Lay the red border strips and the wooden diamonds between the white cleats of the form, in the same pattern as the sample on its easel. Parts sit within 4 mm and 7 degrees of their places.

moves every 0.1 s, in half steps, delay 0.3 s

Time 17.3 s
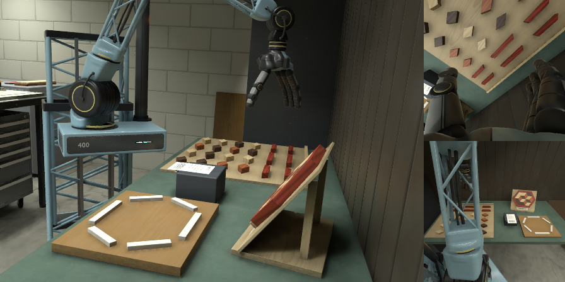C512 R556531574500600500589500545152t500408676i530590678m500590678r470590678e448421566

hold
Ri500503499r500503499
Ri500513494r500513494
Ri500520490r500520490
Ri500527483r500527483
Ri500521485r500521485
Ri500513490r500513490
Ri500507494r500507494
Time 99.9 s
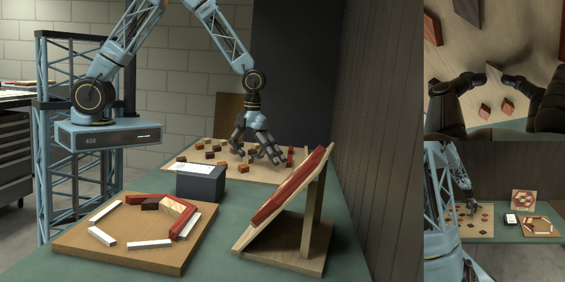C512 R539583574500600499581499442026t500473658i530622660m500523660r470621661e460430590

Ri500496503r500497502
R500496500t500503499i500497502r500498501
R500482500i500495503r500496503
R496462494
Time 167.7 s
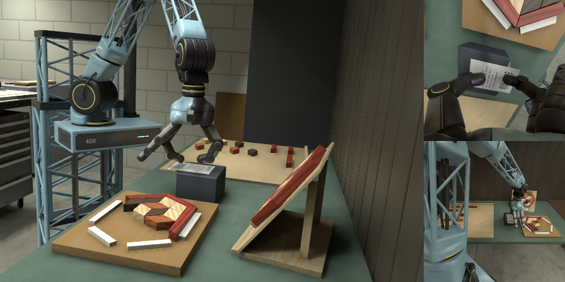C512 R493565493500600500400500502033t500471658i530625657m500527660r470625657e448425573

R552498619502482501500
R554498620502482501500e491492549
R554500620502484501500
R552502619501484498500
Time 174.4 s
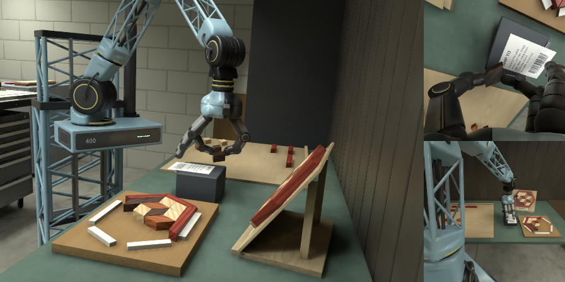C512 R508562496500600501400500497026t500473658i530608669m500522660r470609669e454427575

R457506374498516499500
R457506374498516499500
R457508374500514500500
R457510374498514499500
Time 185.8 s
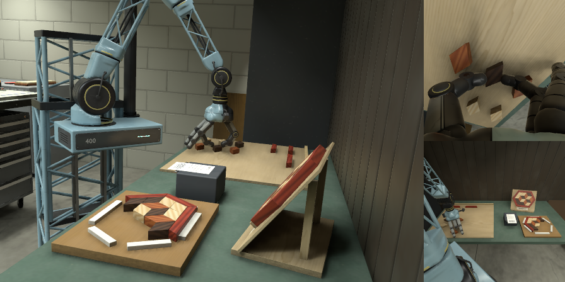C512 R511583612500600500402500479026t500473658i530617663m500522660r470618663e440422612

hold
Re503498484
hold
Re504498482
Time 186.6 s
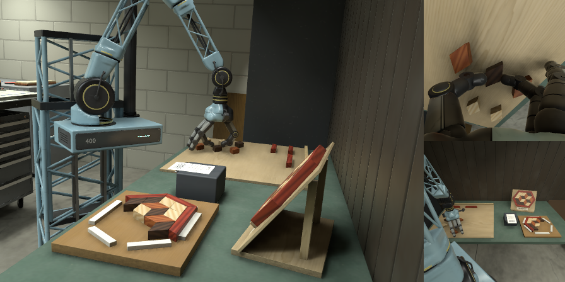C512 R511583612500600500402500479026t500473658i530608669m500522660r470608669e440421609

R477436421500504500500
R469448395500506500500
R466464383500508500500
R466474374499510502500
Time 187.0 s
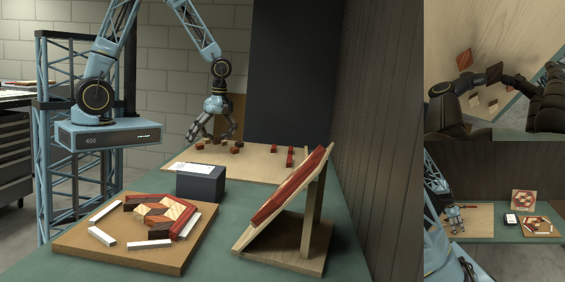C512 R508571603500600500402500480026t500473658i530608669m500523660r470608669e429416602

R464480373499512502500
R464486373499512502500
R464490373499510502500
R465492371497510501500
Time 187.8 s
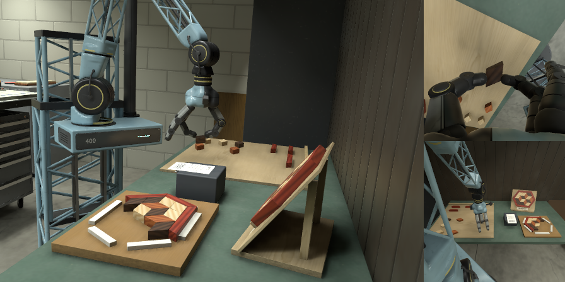C512 R493562555500600501400500493026t500473658i530608669m500523660r470608669e417413589

R466500369498510499500e537510478
R463502370498510499500
R464502373497512501500
R465502371497512501500
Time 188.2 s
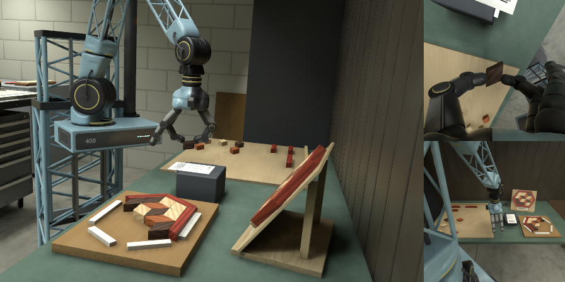C512 R485562528500600502400500501026t500473658i530608669m500523660r470608669e420414584

R465502371497512501500
R463504372497510501500
R463506372497510501500
R465506371498512499500
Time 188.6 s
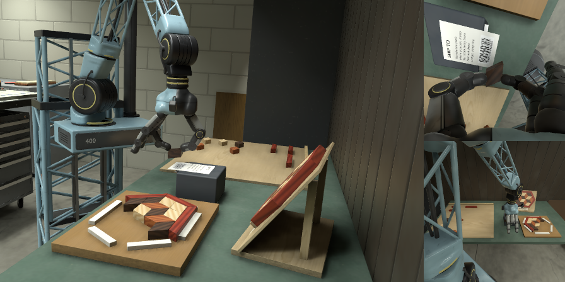C512 R477562501500600501400500509026t500473658i530608669m500523660r470608669e429417577

R464508373498512499500
R464510373498510499500
R464514377498508499500
R466518383498508499500
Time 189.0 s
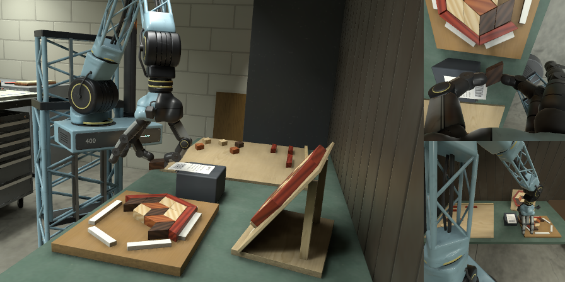C512 R469563474500600501401500517026t500473658i530608669m500523660r470608669e439423563

R470524398
R478528419e507536433
R486530445497502501500e501528450
R492530474e505518471
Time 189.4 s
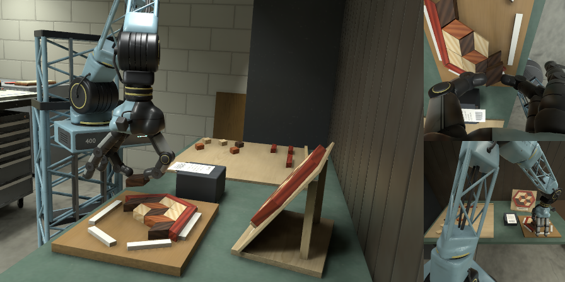C512 R460567447500600501403500523026t500473658i530608669m500523660r470608669e447434542

R499524493
hold
hold
hold
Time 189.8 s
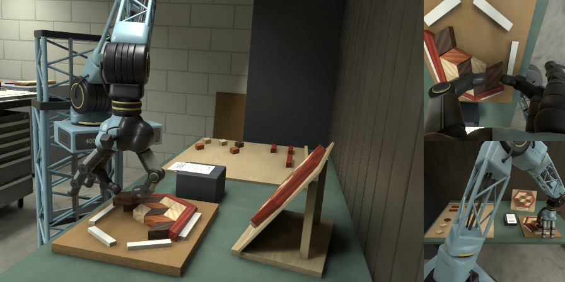C512 R458573439500600501403500524026t500473658i530608669m500523660r470608669e448438535

hold
hold
hold
hold
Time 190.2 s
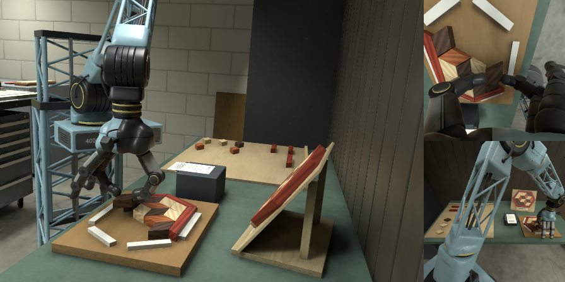C512 R458574439500600500403500524026t500473658i530608669m500523660r470608669e448439534

R500502500
R500506500
R500510500
R500512500
R500510500
R502510501
R503510504
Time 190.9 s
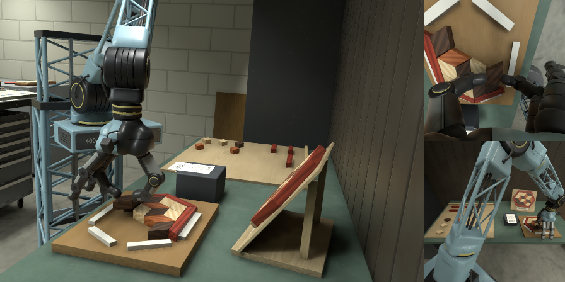C512 R458575439500600500403500524026t500473658i530608669m500523660r470608669e449439534

R505510504
R503510504
R501508503
R500506500
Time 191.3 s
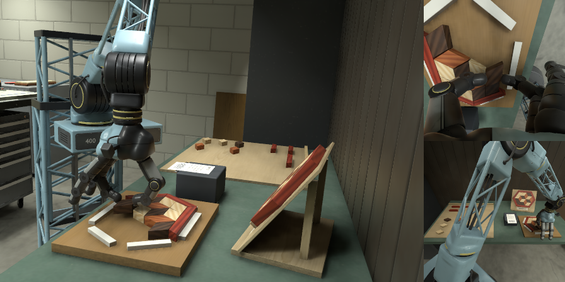C512 R458577439500600500403500524026t500473658i530608669m500523660r470608669e449440533

hold
hold
hold
Rt500502499r500500501
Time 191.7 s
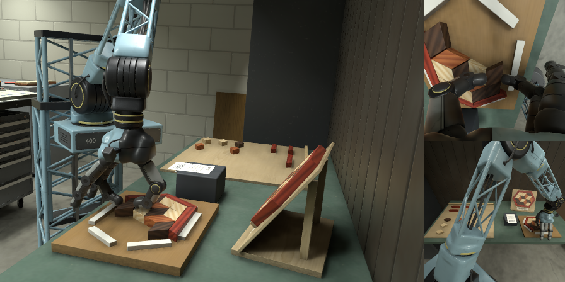C512 R459579440500600500403500524026t500473658i530608669m500523660r470608669e450440533

Rt500501500m500499500
Rt500499500m500501500r500499500
Rr500499500
Rt500498500m500501500
Rt500498500m500502500
Rt500496500m500503500
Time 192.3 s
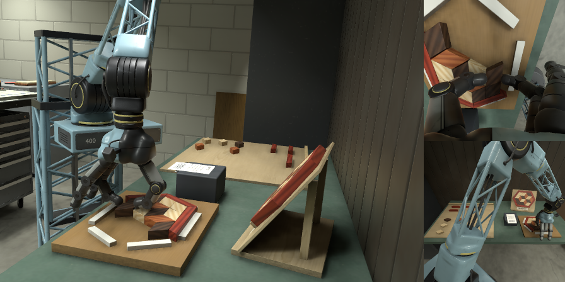C512 R459579440500600500403500524026t500473658i530608669m500523661r470608669e450440533

Rt500496500m500503500
Rt500497500
Rt500499500
hold
Rt500501500i500506496m500501499r500507496
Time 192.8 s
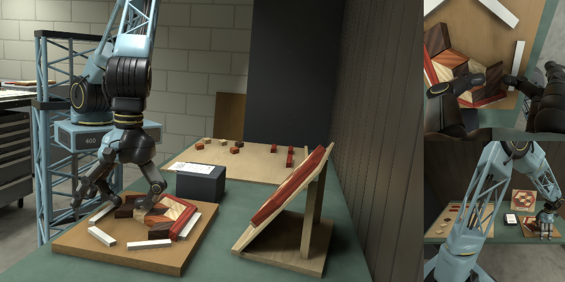C512 R459579440500600500403500524033t500470658i530608669m500526661r470608669e450440533

Ri500511493r500511492
Ri500511492m500501500r500512491
Ri500509493r500509493
R499498502i500506495r500506495
R499486506r500504497
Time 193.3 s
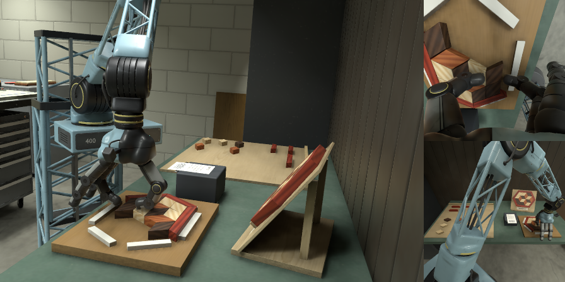C512 R459579440500600500403500524034t500470658i530617663m500527660r470616664e450440533

R501472516i500502498m500499500
R508462548500494500500t500501500
R515464582500486500500
R520468609500476500500
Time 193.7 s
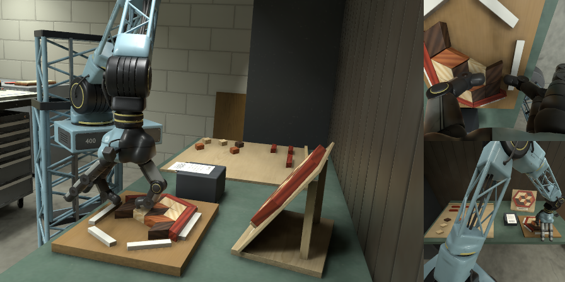C512 R459578440500600500403500524035t500470658i530624658m500528660r470624658e450440533

R523476621502466501500
R523484626502456501500
R522488627502450501500
R522490627502446501500
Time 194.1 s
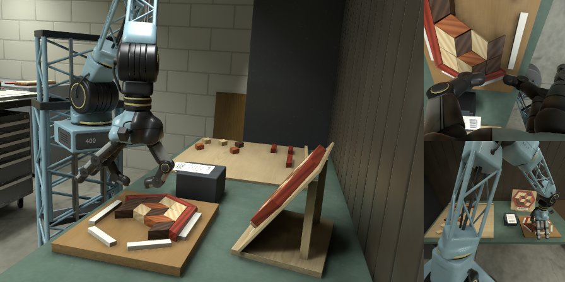C512 R462570459500600500401500511033t500471658i530625657m500527660r470625657e442428550

R522490627502446501500
R522492627502446501500
R522494627502446501500
R522496627502446501500
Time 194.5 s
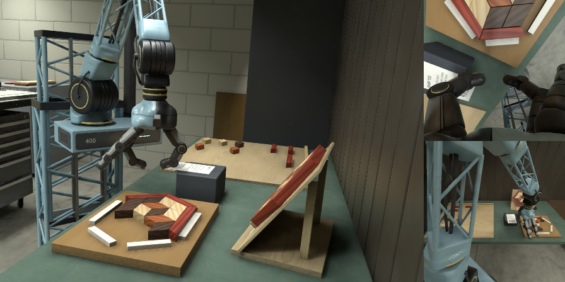C512 R467568482500600500402500479033t500471658i530625657m500527660r470625657e434421562

R525498626503446499500
R522498627503444499500
R522498627502444501500
R522498627502446501500
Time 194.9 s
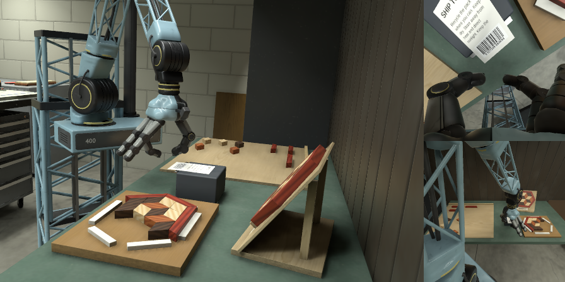C512 R473567509500600499418499443033t500471658i530625657m500527660r470625657e423415574

R522500627503446499500
R522500627503446499500
R522500627503446499500
R524500628502446501500
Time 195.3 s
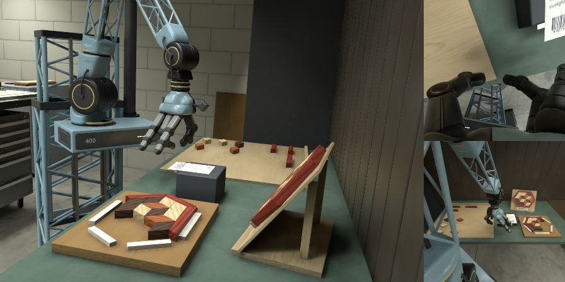C512 R479566539500600499452499412033t500471658i530625657m500527660r470625657e412412584

R525500626502446501500
R524502628503446499500
R522502627504446500500
R522502627504446500500
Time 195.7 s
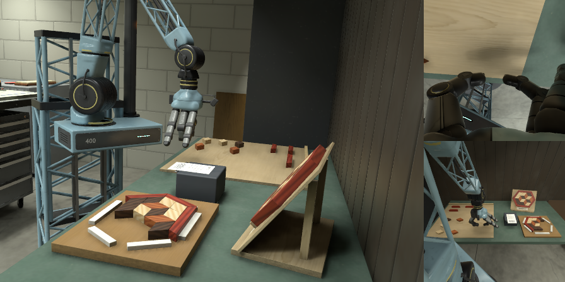C512 R483566563500600499485499401033t500471658i530625657m500527660r470625657e409411587

R524504628503446499500
R526506629503446499500
R526506629502446501500
R524508628504452502500
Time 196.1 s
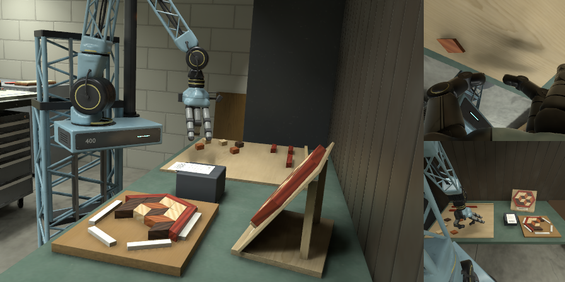C512 R488567589500600499525499403033t500471658i530625657m500527660r470625657e410412591

R525508626504458500500
R523512621503466499500
R523516612503472499500
R520520595502484501500
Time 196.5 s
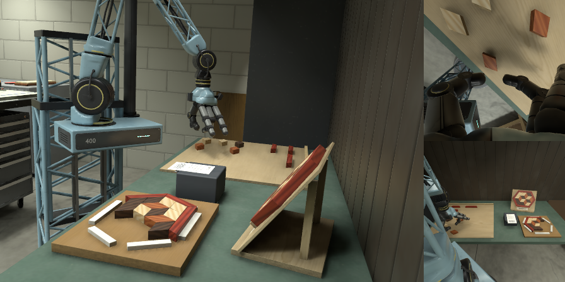C512 R494568616500600499560499420033t500471658i530625657m500527660r470625657e418413596

R515520573502494501500
R510524544
R506524520503500499500
R503516504
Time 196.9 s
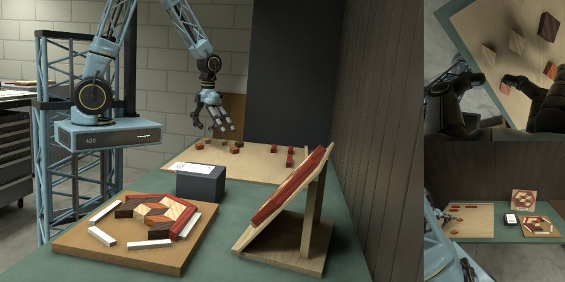C512 R498571640500600499576499435033t500471658i530625657m500527660r470625657e430416603

hold
hold
hold
hold
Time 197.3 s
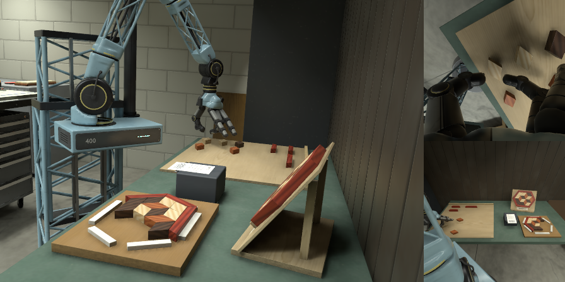C512 R500576646500600500576500435033t500471658i530625657m500527660r470625657e435419606

R499512497
R499524497500502500500
R499528497
R499524497500502500500
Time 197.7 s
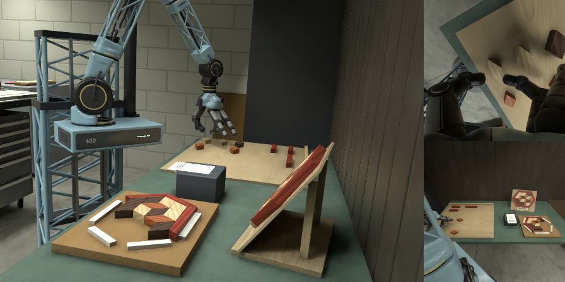C512 R500576646500600500576500435033t500471658i530625657m500527660r470625657e435419606

R497520496
R498514499
hold
R498502499
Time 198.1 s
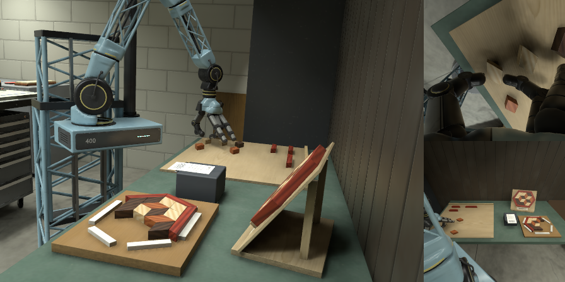C512 R500581645500600500575500434033t500471658i530625657m500527660r470625657e439420607

Rt500501500m500498500
R500500500t500504500m500495500
Rm500495500
Rt500504500m500495500
Rt500499500m500499500
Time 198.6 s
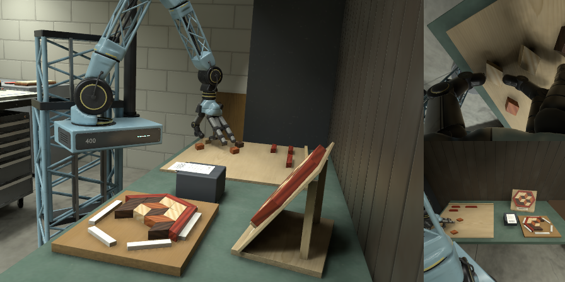C512 R500583645500600500575500434031t500471658i530625657m500526660r470625657e440421608

Rt500500499i500497502m500497498r500498501
Rt500501499i500493506m500496498r500495504
Rt500502499i500493506r500494505
Ri500493505r500492506
Ri500492506m500496499r500492506
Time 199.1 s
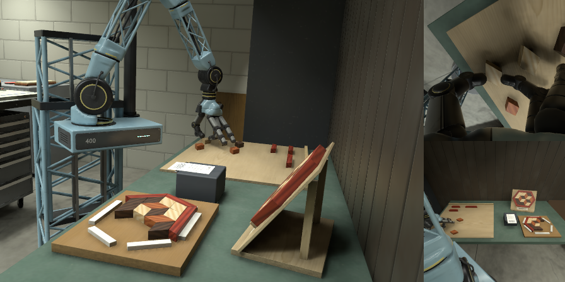C512 R500583645500600500575500434026t500473658i530622659m500522660r470622659e440421608

Ri500493505r500492506
R500498500i500494504r500494504
R498482499
R499462493
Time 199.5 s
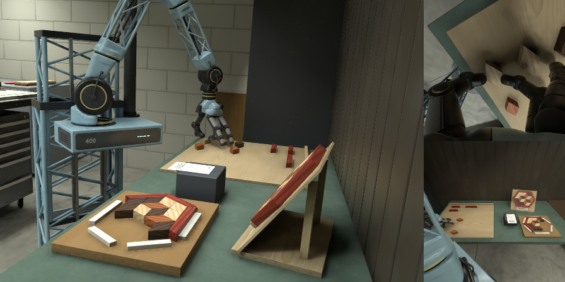C512 R500583645500600500575500434026t500473658i530612666m500522660r470613666e440421608

R495444463
R492438428500498500500i500499501r500499501
R489446396502496501500
R488460380500496500500
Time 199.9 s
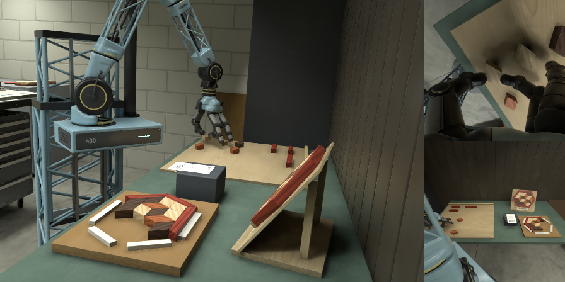C512 R499576642500600500575500434026t500473658i530609669m500522660r470609669e434418604

R488472371500494500500
R487478368499492502500
R485482367499490502500
R487488368497490501500
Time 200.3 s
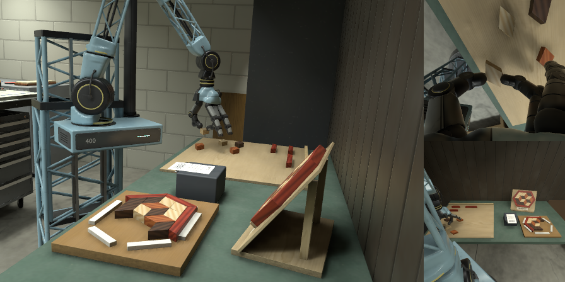C512 R496567618501600501577500437026t500473658i530608669m500522660r470608670e419413595

R487490368497492501500
R487492366497492501500
R487492366497490501500
R486494365497490501500
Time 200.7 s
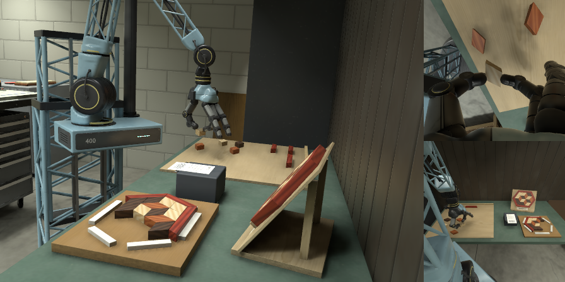C512 R493564594500600502581501441026t500473658i530608669m500522660r470608670e412412591

R487496366497490501500
R487498366497490501500
R487498366497492501500
R487498366498492499500
